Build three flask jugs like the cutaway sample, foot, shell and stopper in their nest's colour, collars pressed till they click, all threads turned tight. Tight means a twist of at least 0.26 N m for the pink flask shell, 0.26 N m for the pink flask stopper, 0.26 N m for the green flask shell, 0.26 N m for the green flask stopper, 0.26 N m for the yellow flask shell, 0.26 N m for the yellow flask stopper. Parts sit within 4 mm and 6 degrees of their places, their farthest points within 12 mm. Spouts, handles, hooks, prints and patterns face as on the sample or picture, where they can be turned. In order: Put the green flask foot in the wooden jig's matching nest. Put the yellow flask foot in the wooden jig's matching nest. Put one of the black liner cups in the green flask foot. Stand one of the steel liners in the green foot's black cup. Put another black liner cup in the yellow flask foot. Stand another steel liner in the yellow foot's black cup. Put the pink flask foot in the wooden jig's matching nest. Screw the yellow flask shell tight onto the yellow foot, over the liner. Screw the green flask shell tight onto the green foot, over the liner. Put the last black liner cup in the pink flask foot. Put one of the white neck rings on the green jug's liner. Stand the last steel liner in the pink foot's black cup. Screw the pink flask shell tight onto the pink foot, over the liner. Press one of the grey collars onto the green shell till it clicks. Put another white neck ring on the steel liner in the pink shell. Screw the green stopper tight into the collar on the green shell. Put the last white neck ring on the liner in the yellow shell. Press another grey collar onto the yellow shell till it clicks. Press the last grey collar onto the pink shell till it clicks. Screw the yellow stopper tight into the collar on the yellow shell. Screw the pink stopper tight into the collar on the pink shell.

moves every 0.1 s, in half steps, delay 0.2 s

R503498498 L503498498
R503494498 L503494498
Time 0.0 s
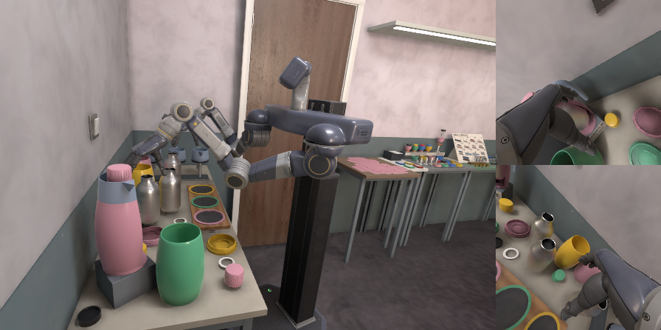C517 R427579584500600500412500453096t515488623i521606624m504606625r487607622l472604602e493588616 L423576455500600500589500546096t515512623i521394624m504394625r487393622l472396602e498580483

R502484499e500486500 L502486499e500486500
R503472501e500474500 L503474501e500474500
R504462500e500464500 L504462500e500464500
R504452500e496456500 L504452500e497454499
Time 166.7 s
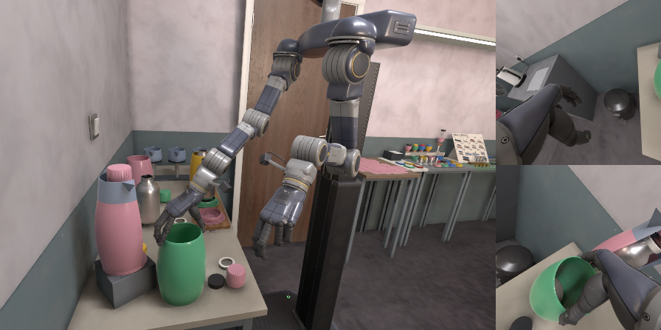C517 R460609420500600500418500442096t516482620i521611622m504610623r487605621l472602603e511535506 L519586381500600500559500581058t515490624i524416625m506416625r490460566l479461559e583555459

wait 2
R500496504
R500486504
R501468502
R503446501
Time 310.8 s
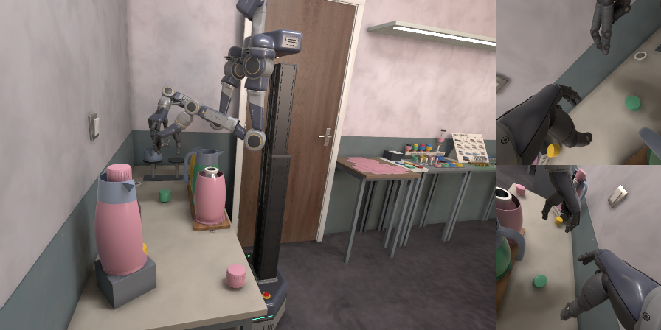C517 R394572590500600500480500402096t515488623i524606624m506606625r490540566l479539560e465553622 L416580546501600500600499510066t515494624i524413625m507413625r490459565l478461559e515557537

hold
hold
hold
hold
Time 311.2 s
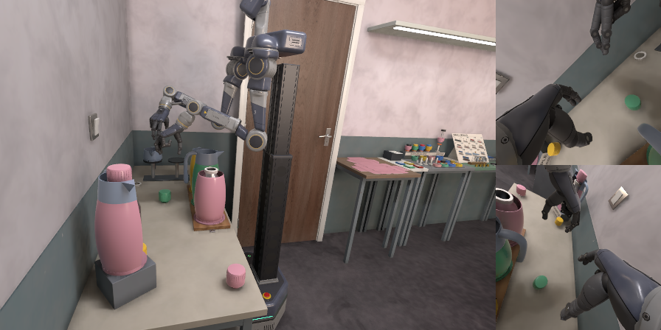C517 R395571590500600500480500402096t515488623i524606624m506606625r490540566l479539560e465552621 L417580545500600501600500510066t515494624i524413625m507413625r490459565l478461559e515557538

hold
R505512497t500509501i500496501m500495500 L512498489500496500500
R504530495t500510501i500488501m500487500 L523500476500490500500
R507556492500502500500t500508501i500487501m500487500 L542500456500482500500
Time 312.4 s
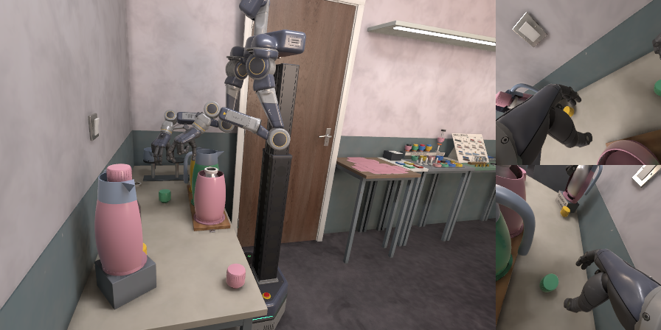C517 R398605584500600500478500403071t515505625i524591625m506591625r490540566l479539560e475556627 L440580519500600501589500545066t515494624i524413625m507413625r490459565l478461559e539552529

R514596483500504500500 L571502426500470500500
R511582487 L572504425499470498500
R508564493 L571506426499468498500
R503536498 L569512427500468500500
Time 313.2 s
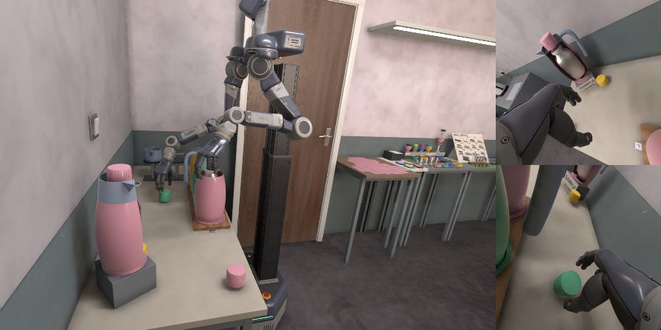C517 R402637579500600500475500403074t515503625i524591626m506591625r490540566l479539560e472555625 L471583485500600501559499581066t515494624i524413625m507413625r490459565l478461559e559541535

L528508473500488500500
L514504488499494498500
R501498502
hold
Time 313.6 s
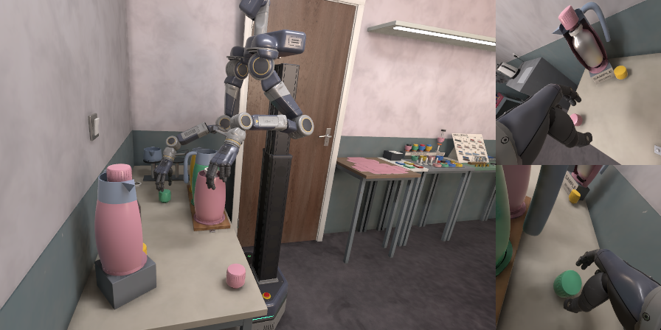C517 R402637579500600500475500403074t515503625i524591626m506591625r490540566l479539560e472555625 L481587474500600501546499589066t515494624i524413625m507413625r490459565l478461559e560540538

L502498503498500501500
hold
hold
hold
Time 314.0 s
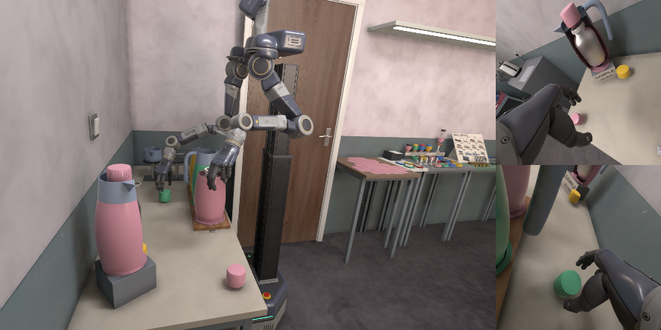C517 R402637579500600500475500403074t515503625i524591626m506591625r490540566l479539560e472555625 L481587474501600500545499589066t515494624i524413625m507413625r490459565l478461559e560540538

hold
hold
R498500501 L499500503
hold
hold
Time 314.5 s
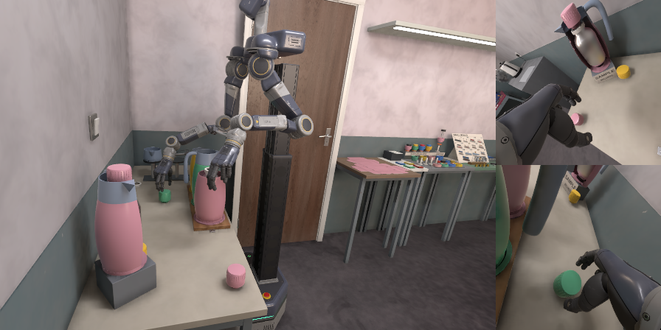C517 R402637579500600500475500403074t515503625i524591626m506591625r490540566l479539560e472555625 L481587474500600500545500589066t515494624i524413625m507413625r490459565l478461559e560540538

hold
R500510500498500501500
R499520498
R498528497
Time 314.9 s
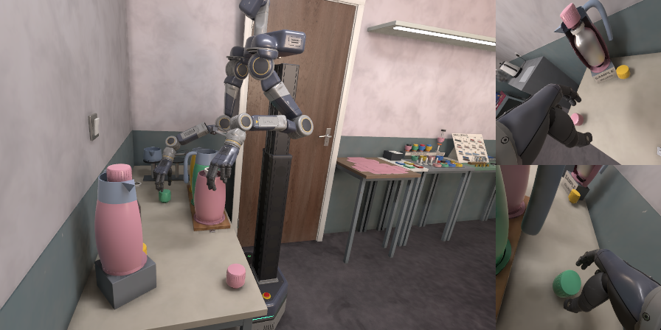C517 R401637579500600500475500403074t515503625i524591626m506591625r490540566l479539560e471555625 L481587474500600500545500589066t515494624i524413625m507413625r490459565l478461559e560540538

R499532498
R501530502
R501520502
R501508502
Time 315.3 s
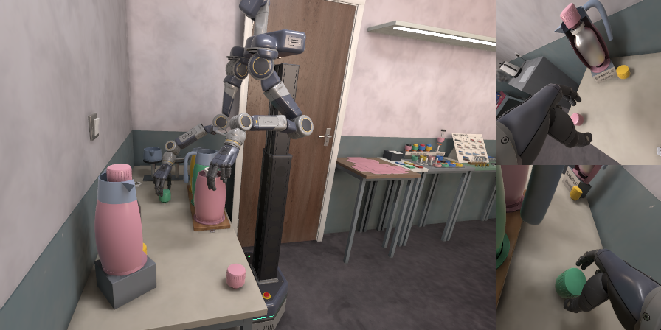C517 R401644578500600500475500403074t515503625i524591626m506591625r490540566l479539560e467554623 L481587474500600500545500589066t515494624i524413625m507413625r490459565l478461559e560541538

hold
hold
R503500501t500502500i500496500m500496500
Rt500510500i500489500m500488500
Ri500489500m500488500
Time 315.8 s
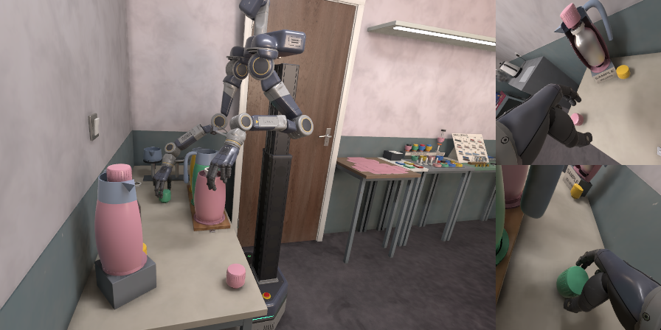C517 R401646578500600500475500403074t515502625i524591626m506591625r490540566l479539560e465553622 L481587474500600500545500589066t515494624i524413625m507413625r490459565l478461559e560540538

Rt500510500i500490500m500490500
R501498502t500497500i500499500m500499500
Rt500509499i500496499m500496499r500500498l500500499
Rt501523497i499491499m500491498r500500497l501500497
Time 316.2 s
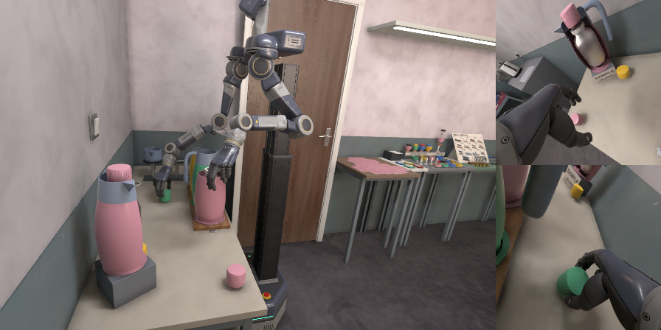C517 R401646578500600500475500403056t515510625i524581626m506580625r490540566l479539560e465553622 L481587474500600500545500589066t515494624i524413625m507413625r490459565l478461559e560540538

Rt502533494i499486498m500486497r500500497
Rt502530494m500486496r500500497l501501497
Rt503532493i498482497m500482496r500500497
Rr500500497l500500498
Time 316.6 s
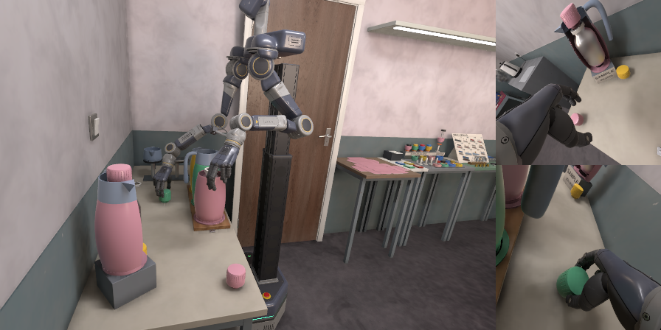C517 R401646578500600500475500403053t515512625i524580625m506580625r490540563l479539557e465553622 L481587474500600500545500589066t515494624i524413625m507413625r490459565l478461559e560540538

Rr500500497l500500498
Rr500500497l500500498
R501496502
R501486502t501531494i499483498m499484496r500501498l500501498
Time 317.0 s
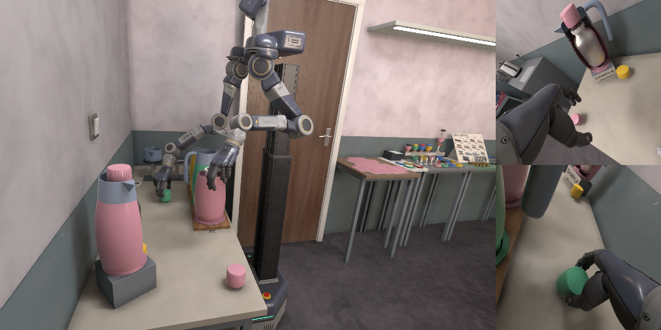C517 R401646578500600500475500403053t516512625i524580625m506579625r490540560l479540554e465553622 L481587474500600500545500589066t515494624i524413625m507413625r490459565l478461559e560540538

R501472502t501530494i499484498
R501450502t501529494m500485496l500501498
R504430503t501527495i499485498m500486496r499501499
R503410501t501526495i499486498l500501499
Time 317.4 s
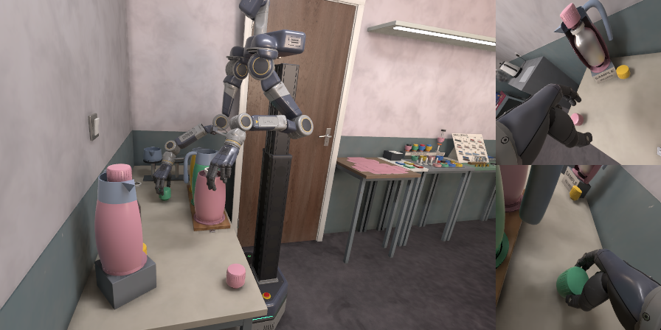C517 R401641578500600499475499403053t515512625i524580626m506579625r491541558l479541552e468554623 L481587474500600500545500589066t515494624i524413625m507413625r490459565l478461559e560540538

R501398502t502525496m500487497r499501499
R501392502i498487498r500501499e523504508
R501390502500500500500t502527495i498486498r500502499e514502501
R499390503
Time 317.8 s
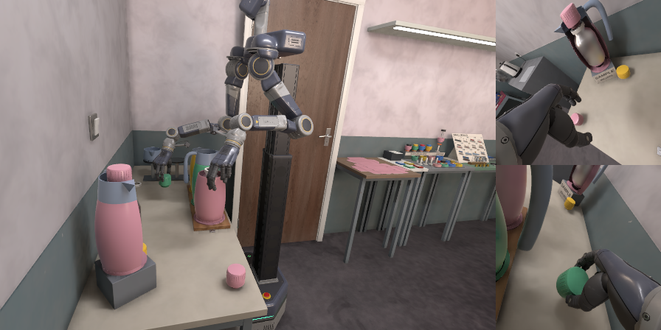C517 R401621578500600499475499403053t515511625i524579626m506579625r490542556l478542551e475556627 L481587474500600500545500589066t515494624i524413625m507413625r490459565l478461559e560540538

R501392502t502529495m500486497
R501392502t502530494i499485498m500485496
R501392502
R501394502
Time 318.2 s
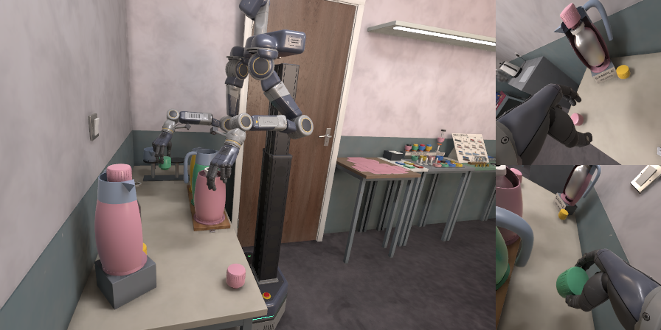C517 R401597578499600500475499403053t515511625i524580625m506579625r490543556l478542551e477556627 L481587474500600500545500589066t515494624i524413625m507413625r490459565l478461559e560541538

R501402502t502529495
R501428502
R501456502
R503478501
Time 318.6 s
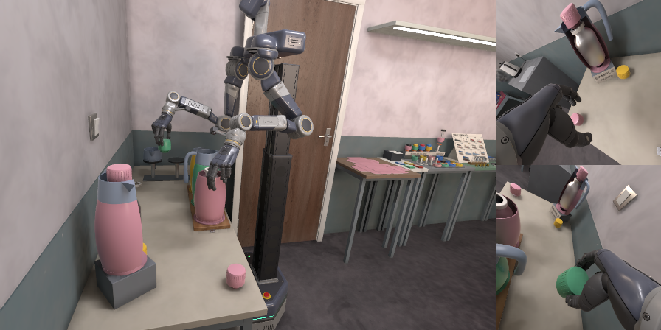C517 R401575578499600499475499403053t515511625i524579626m507579625r490543556l478542551e472555624 L481587474500600500545500589066t515494624i524413625m507413625r490459565l478461559e560541538

R503492501t502528495m499486496
hold
hold
hold
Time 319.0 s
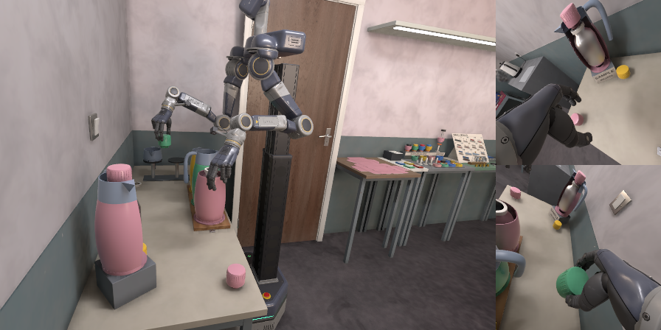C517 R401571578500600500475500403053t515511625i524579626m506579625r490543556l478542551e470554622 L481587474500600500545500589066t515494624i524413625m507413625r490459565l478461559e560540538

B494497500
B484493500
B472488500
B461483500
B453479500
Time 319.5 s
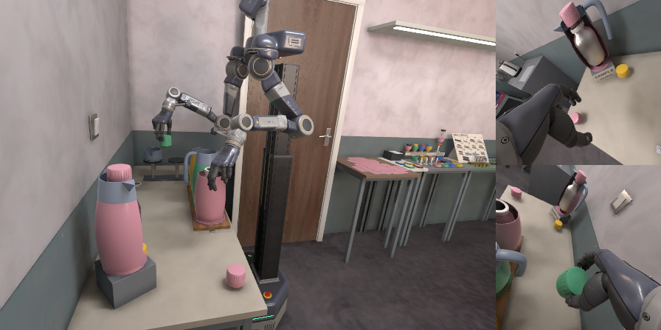C517 R402572579500600500475500403053t515511625i524579626m506579625r490543556l478542551e473554624 L482587475501600501545499589066t515494624i524413625m507413625r490459565l478461559e563540540

B447477500
B444476500
B443476501
B445476501
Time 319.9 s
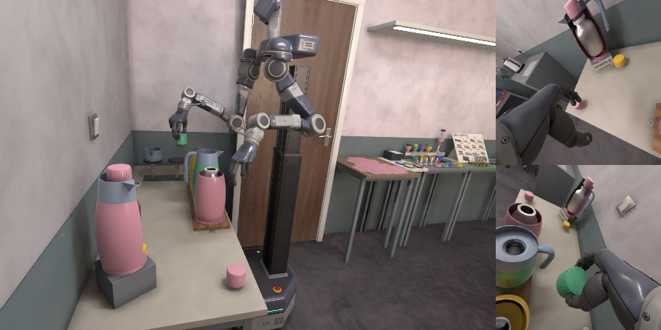C517 R421571594500600499475499403053t515511625i524579626m506579625r490543556l478542551e490554638 L501587490500600500545500589066t515494624i524413625m507413625r490459565l478461559e580540554

B449477500
B455480500
B463484500
B472488500
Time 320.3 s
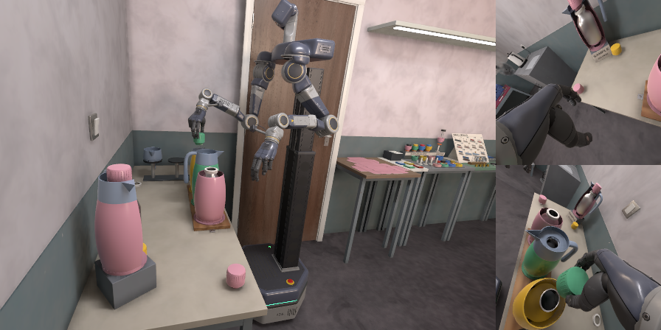C517 R442571611500600500475499403053t515511625i524579626m506579625r490543556l478542551e510554654 L521587506500600500545500589066t515494624i524413625m507413625r490459565l478461559e600541571

B483493500
hold
hold
hold
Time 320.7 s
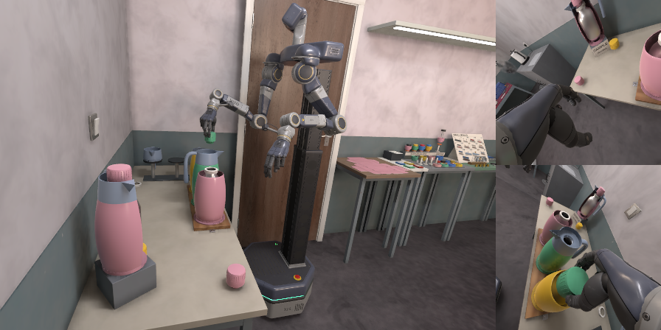C517 R454571620499600499475499403053t515511625i524579626m506579625r490543556l478542551e521554663 L533586516500600500545500589066t515494624i524413625m507413625r490459565l478461559e612541580

hold
hold
hold
R507494496500496500500
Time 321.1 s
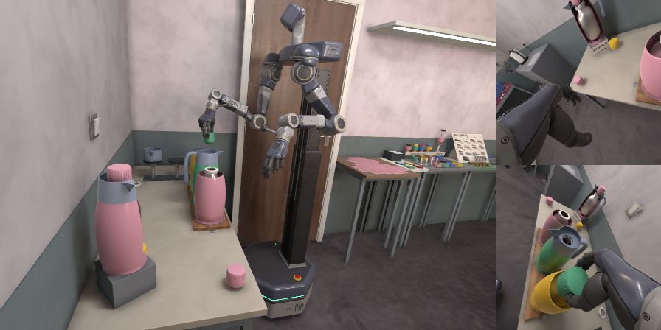C517 R451571618500600500475500403053t515511625i524579626m506579625r490543556l478542551e521554663 L531587514501600500545499589066t515494624i524413625m507413625r490459565l478461559e611541579

R501490481502490499500
R499484462503480501500
R500478447504472500500
R504472438504468500500 L500500500
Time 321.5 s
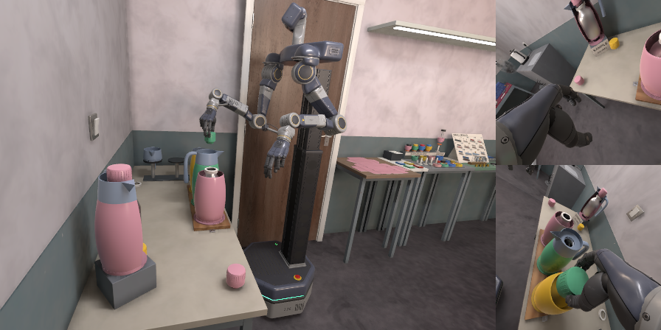C517 R453570617500600500479500402053t515511625i524579626m506579625r490543556l478542551e520553662 L533587515500600500545500589066t515494624i524413625m507413625r490459565l478461559e612540579

R506470437504468500500
R507470439505466502500
R507470439504466503500
R506476437503466501500
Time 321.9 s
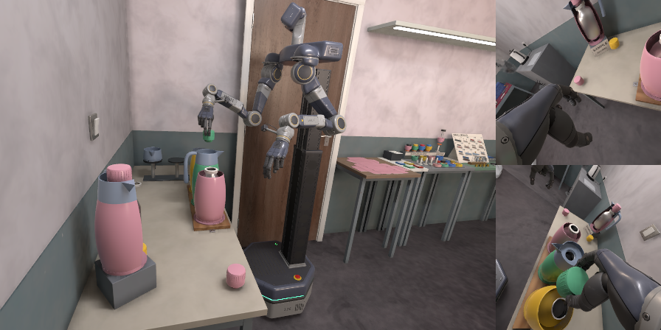C517 R453565604500600504502504400053t515511625i524579626m506579625r490543556l478542551e511548654 L532587515500600500545500589066t515494624i524413625m507413625r490459565l478461559e611541579

R505486435503466501500
R505500435504466503500
R504510438504468503500
R505522444502470503500
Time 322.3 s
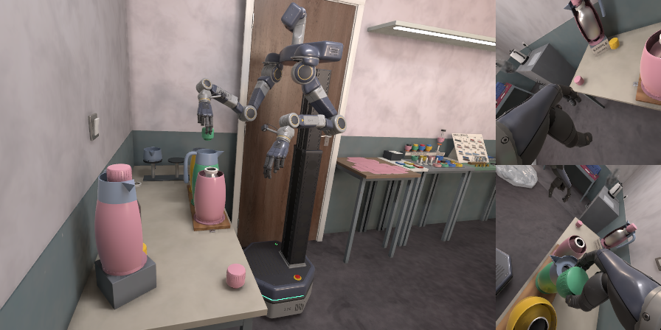C517 R454560590497600507528508404053t515511625i524579626m506579625r490543556l478542551e502540646 L532587515500600500545500589066t515494624i524413625m507413625r490459565l478461559e612540579

R508532452502474503500
R506542469501482502500
R502548487
R499542498498498501500
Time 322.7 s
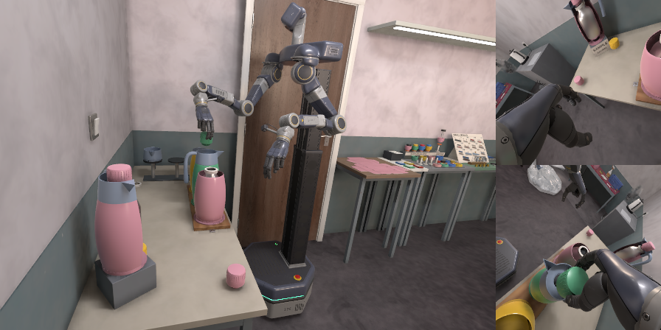C517 R454565577494599509549511414053t515511625i524579626m506579625r490543556l478542551e497532639 L532587515500600500545500589066t515494624i524413625m507413625r490459565l478461559e612540579

R499526503
R502512503
hold
hold
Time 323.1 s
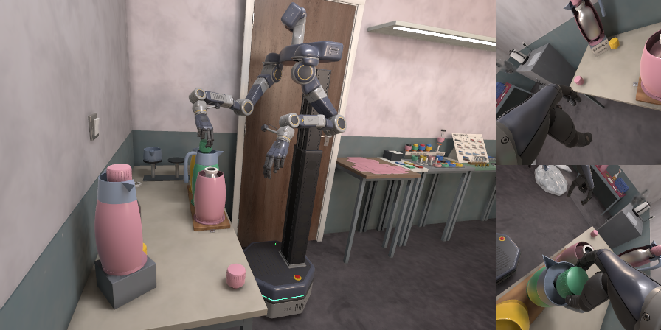C517 R454574574493599509553511416053t515511625i524579626m506579625r490543556l478542551e497532639 L532587515500600500545500589066t515494624i524413625m507413625r490459565l478461559e612540579

hold
hold
R506508506501500502500
R511518508504500503500
R512516505504500503500
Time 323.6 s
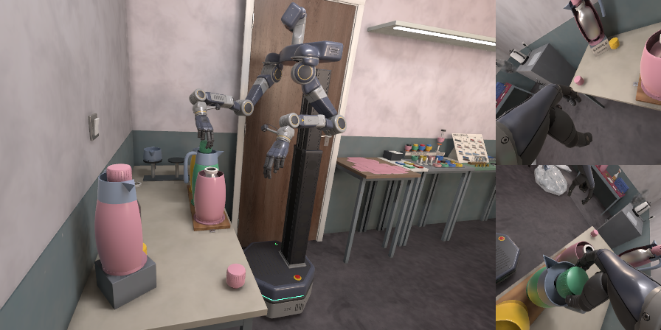C517 R454574574493599509552511416053t515511625i524579626m506579625r490543556l478542551e497533639 L532587515500600500545500589066t515494624i524413625m507413625r490459565l478461559e612540579

R507510501504500503500
R505504497
R505502497
R505502497499500498500
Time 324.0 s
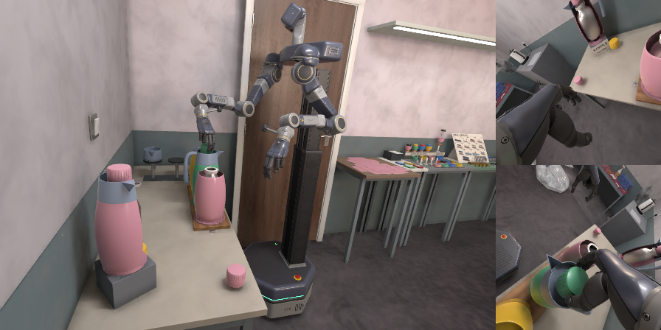C517 R456578575491599512552515416053t516511625i524579626m506579625r490543556l478542551e499534640 L532587515500600500545500589066t515494624i524413625m507413625r490459565l478461559e612540579

R503502498496500497500
R498498505488500495500
R496498514483500491500
R494500515482500489500
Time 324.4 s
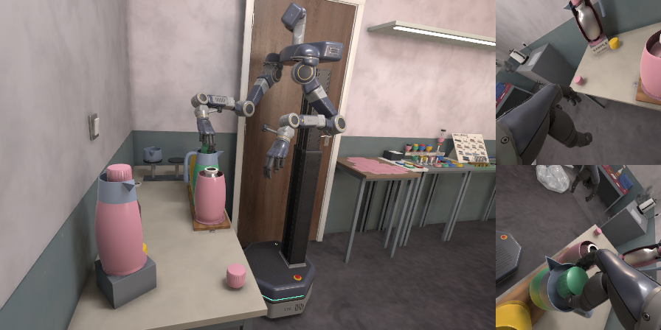C517 R456579574492599511552514416053t516511625i524579626m506579625r490543556l478542551e499534639 L532587515500600500545500589066t515494624i524413625m507413625r490459565l478461559e612541579

R495502512486500492500
R498506508
R500506504i497485497m501486496
R501504502500500500500
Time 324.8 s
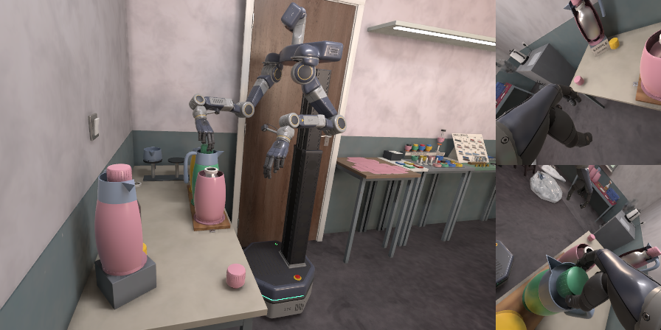C517 R455579575499600499553500415053t516511625i524579626m506579625r490543556l478542551e499536642 L532587515500600500545500589066t515494624i524413625m507413625r490459565l478461559e612540579

hold
Rt502530494
Rt502531494
R500504504500504500500
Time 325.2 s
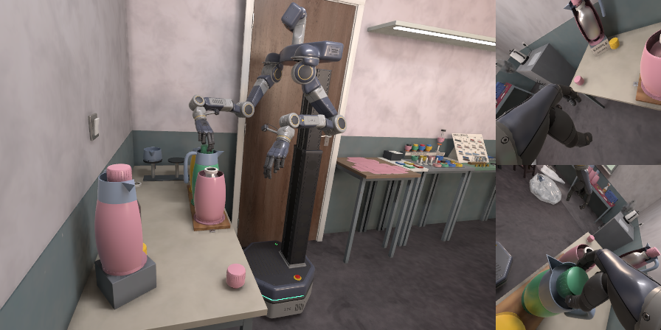C517 R455579575499600499553499415053t516511625i523579625m507578625r490543556l478542551e499535642 L532587515500600500545500589066t515494624i524413625m507413625r490459565l478461559e611540579

R500504504500520500500t502532494i499484498m499485496
R501504502500540500500e537530509
R501504502500566500500
R500506504500588500500
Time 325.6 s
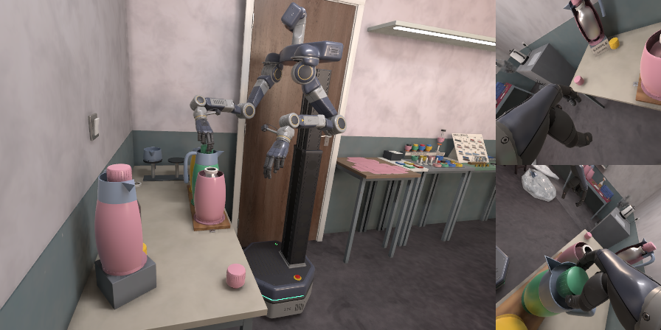C517 R455579575499600499544499410053t516511625i524579625m507578625r490543556l478542551e500537643 L532587515500600500545500589066t515494624i524413625m507413625r490459565l478461559e611541579

R500506504500596500500
R500506504500598500500t502530494
R500506504501598502500
R500506504501598502500
